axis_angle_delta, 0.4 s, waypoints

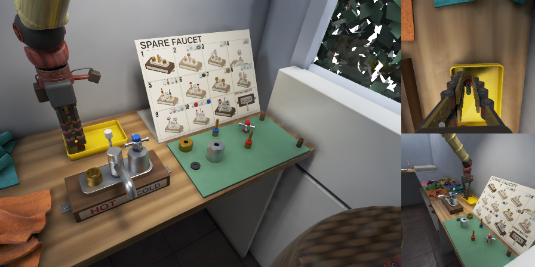R 603 458 914, 1 0 -100, 93 36 1, 15. Camera 57 256 1350, 76 -20 -62, -19 -98 9

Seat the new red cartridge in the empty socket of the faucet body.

position: 0.0 0.0 1.0; gripper: 2.4
